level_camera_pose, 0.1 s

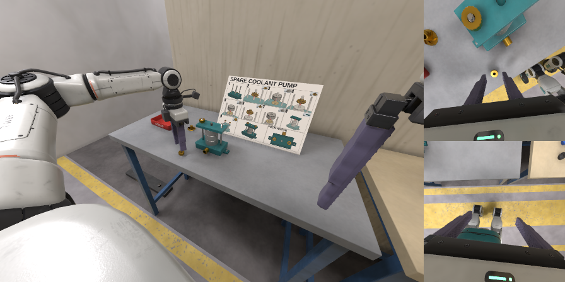R 204 164 66, 0 100 0, 78 0 -63, 128. L -133 350 479, 1 100 0, 56 0 -83, 47. Base. Camera 407, 0 57 82, 100 0 0
R551541266500600500578500437128 L467587370501600500556500417047 B500500500

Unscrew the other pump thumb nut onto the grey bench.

L467575370500600500515500401044
